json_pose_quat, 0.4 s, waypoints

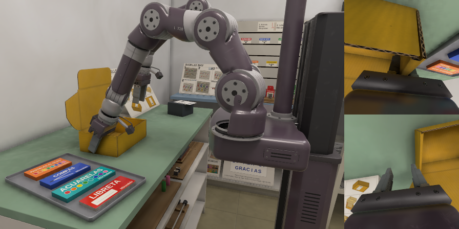R 525 -191 949, 16 0 -99, -1 100 0, 50. L 554 113 825, 46 -1 -89, 0 100 -1, 14. Base. Camera 33 815 1161, 30 -92 -24, -95 -32 2
{"right": {"position": [0.525, -0.191, 0.949], "rotation": [0.081, -0.003, 0.997, 0.001], "gripper": 0.050}, "left": {"position": [0.554, 0.113, 0.825], "rotation": [0.236, -0.001, 0.972, -0.004], "gripper": 0.014}, "base": [0.000, 0.000, 0.000]}

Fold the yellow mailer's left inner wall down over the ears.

{"right": {"rotation": [0.081, -0.003, 0.997, 0.003]}, "left": {"position": [0.576, 0.141, 0.824], "rotation": [0.240, -0.001, 0.971, -0.004], "gripper": 0.011}}
